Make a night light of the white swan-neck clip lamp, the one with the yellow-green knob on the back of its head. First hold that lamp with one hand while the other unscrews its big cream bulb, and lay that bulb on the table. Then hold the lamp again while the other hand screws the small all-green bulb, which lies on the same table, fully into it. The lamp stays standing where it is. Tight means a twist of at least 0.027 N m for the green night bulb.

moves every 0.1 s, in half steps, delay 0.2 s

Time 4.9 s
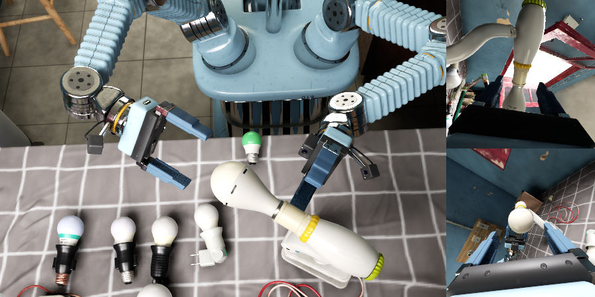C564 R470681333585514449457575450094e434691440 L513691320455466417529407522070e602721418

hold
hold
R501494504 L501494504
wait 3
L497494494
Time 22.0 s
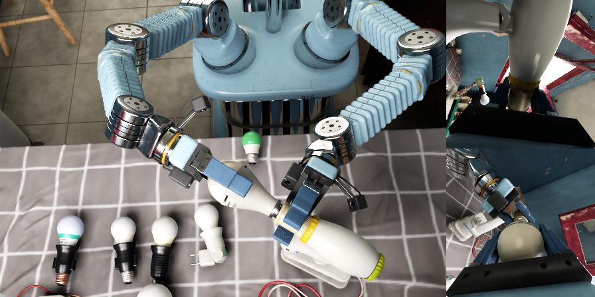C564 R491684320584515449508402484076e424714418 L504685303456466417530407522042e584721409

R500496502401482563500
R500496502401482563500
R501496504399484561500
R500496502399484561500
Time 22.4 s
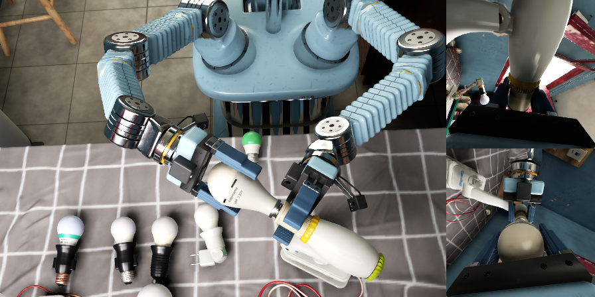C564 R490684320585515449544425550076e423718416 L504685303455466417530407522042e584721409

R500496502401484561500e504520485
R502496502401484563500
R502496502399484563500
R502496502399484563500
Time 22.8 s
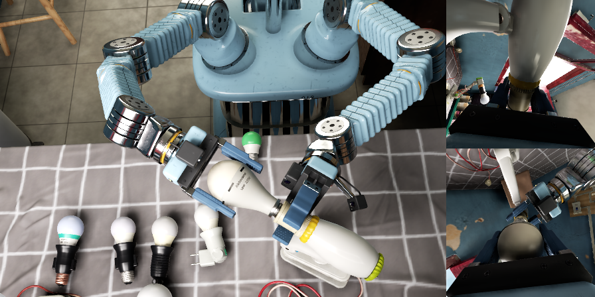C564 R490684320585514448553495585076e423721414 L504685303455466417530407522042e584721409

R502496502401482561500
R502496502401482561500
R503496504399482561500e506518485
R503496504401484561500
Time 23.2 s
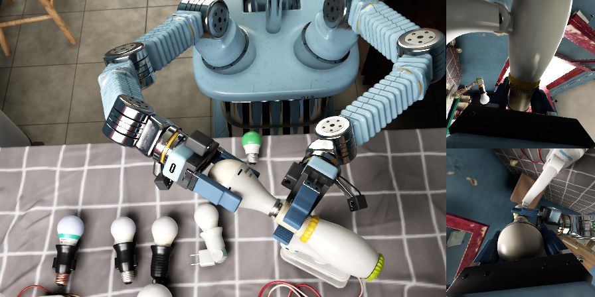C564 R490684320584515449529569567076e424723412 L504685303455466417530407522042e584721409

R503498504399484561500
R503498504399484563500
R502498502401482563500
R502498502401482563500e514514488
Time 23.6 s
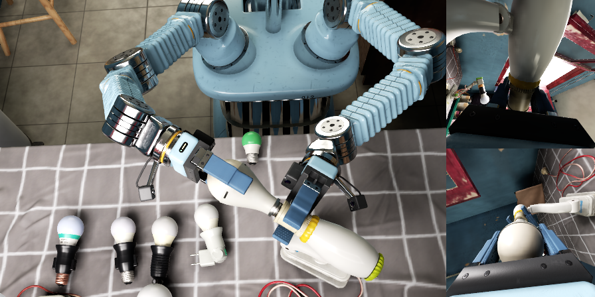C564 R490684320584514448487599507076e424726410 L504685303455466417530407521042e584721409

R502498502406484558500
R499496504436490539500
R497496505
hold
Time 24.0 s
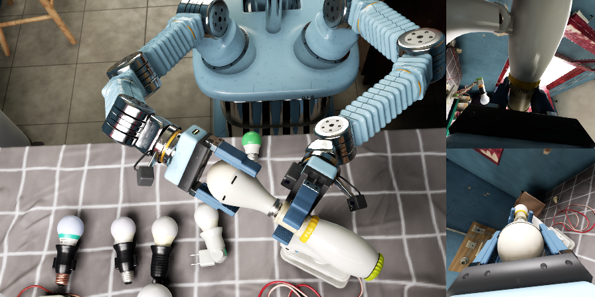C564 R490684320584515448454569444076e425728408 L504685303455466417530407522042e584721409

R499496504
hold
hold
hold
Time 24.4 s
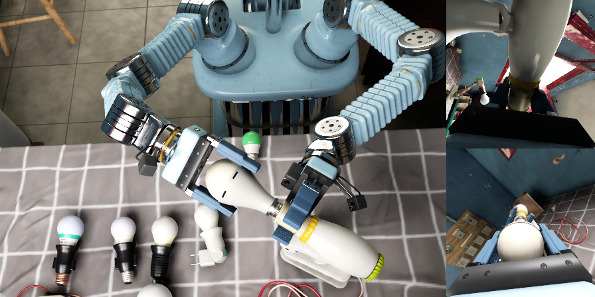C564 R489684320584514448450558436076e424729408 L504685303456466417530407522042e584721409

hold
R495496507
R486494512
R471496523499502504500
R461502533498506511500
R455518548498514525500
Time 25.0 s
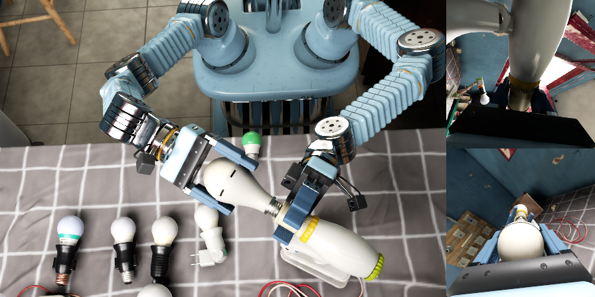C564 R488684321584514448450558436076e423729409 L504685303455466417530407522042e584721409

R455536556496524537500
R456552566496532547500e421470584
R455560568492536552500e429462595
R455560568484532549500
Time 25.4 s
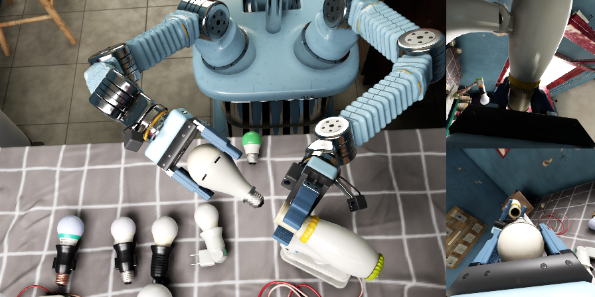C564 R480687329576525440437549440076e411727418 L504685303455466417530407522042e584721409

R454556564474524541500
R453550560461510531500
R453544558447500523500e421560584
R455542556442494518500e423588574
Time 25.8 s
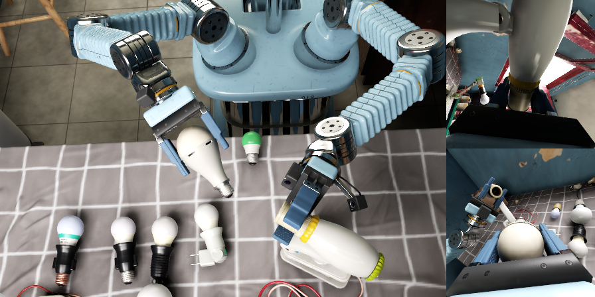C564 R470700342551537422414519453076e396721438 L504685303455466417530407522042e584721409

R458542554447496513500e434598566
R463550545465508508500e454582552
R467560534486522502500e473558533
R473570521512538496500e491518510
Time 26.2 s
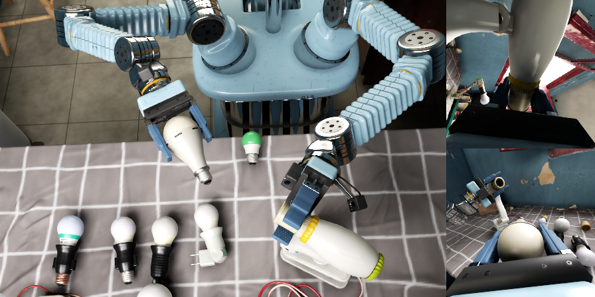C564 R461709353547514413413490452076e382735454 L504685303455466417530407522042e584721409

R474578514527548489500e507488491
R477578510528548487500
R481576509525542490500
R489568506519528493500
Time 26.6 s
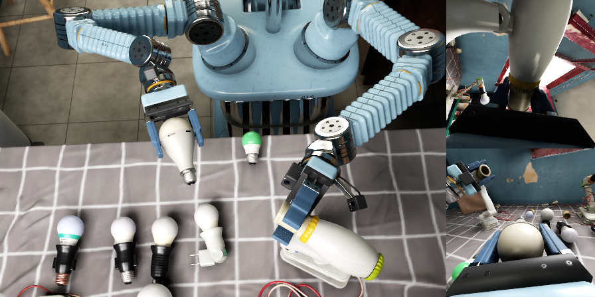C564 R455723358527515405405492472076e378741458 L504685303455466417530407522042e584721409

R494558503512516496500
R498542500
R502526502
hold
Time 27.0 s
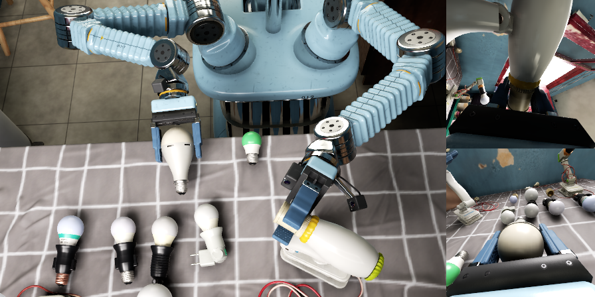C564 R452737359508526404400500492076e380738456 L504685303455466417530407522042e584721409

hold
hold
hold
hold
R500496500
